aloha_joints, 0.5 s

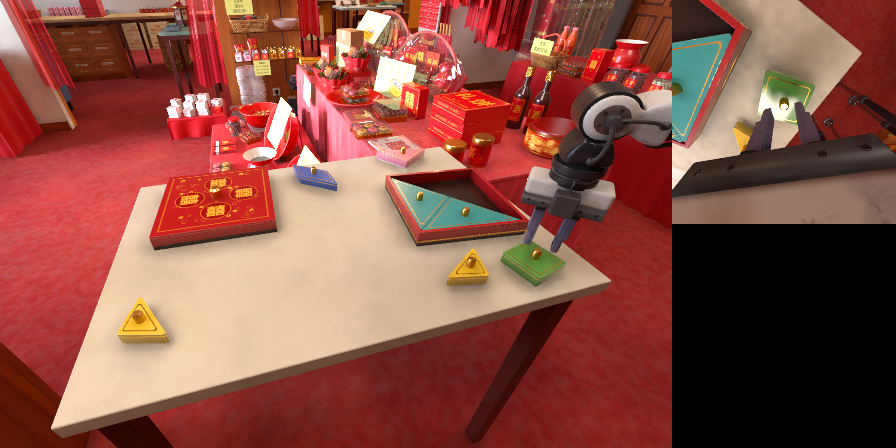R joints 70 88 -90 133 -91 92 -78, 587 -21 68, -1 0 -100, -62 -78 0, 30. Torso joints 614. Base. Camera 200 389 441, 79 -10 -61, -13 -99 -1
[1.227, 1.536, -1.566, 2.329, -1.587, 1.599, -1.369, 0.28, 0.614, 0.000, 0.000, 0.000]

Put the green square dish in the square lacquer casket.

[1.226, 1.510, -1.634, 2.322, -1.652, 1.567, -1.373, 0.28, 0.614, 0.000, 0.000, 0.000]
